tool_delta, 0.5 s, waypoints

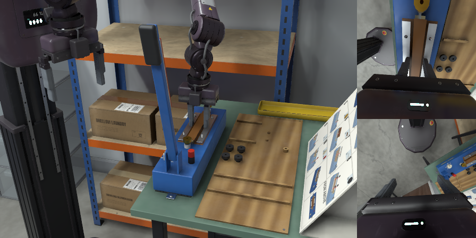R -232 352 843, 0 100 0, 72 0 69, 110. L 42 597 1122, -1 100 0, 95 1 -31, 34. Base. Camera 676, -1 46 89, 100 3 0

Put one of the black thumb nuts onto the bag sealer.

R500500500 L498525464500501538500 B500500500
